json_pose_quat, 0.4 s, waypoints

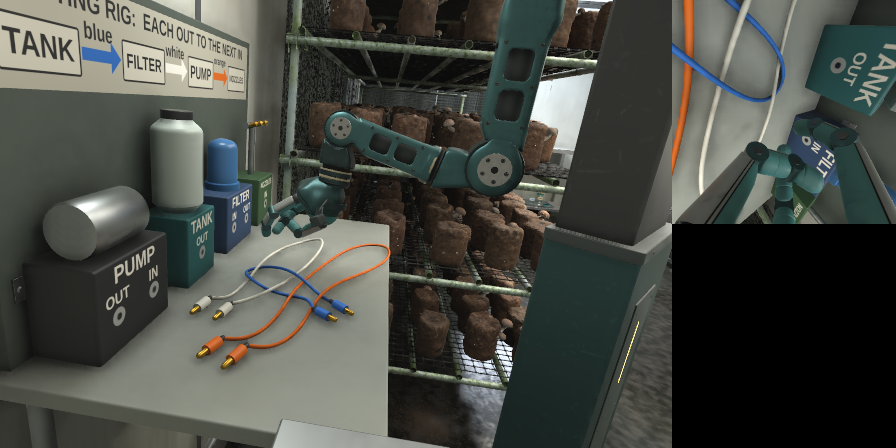R 386 209 72, 58 39 -71, 70 21 68, 33, tips 0 30 106, 19 11 153, -19 11 153. Base. Camera -246 669 333, 68 -67 -28, -68 -73 9
{"arm": {"position": [0.386, 0.209, 0.072], "rotation": [0.142, 0.522, 0.764, 0.351], "gripper": 0.033, "thumb": [0.000, 0.030, 0.106], "index": [0.019, 0.011, 0.153], "middle": [-0.019, 0.011, 0.153]}, "base": [0.000, 0.000, 0.000]}

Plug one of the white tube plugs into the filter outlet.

{"arm": {"position": [0.357, 0.251, 0.069], "rotation": [0.102, 0.326, 0.870, 0.356], "thumb": [0.000, 0.029, 0.106], "index": [0.020, 0.011, 0.154], "middle": [-0.020, 0.011, 0.154]}, "base": [0.000, 0.000, 0.001]}
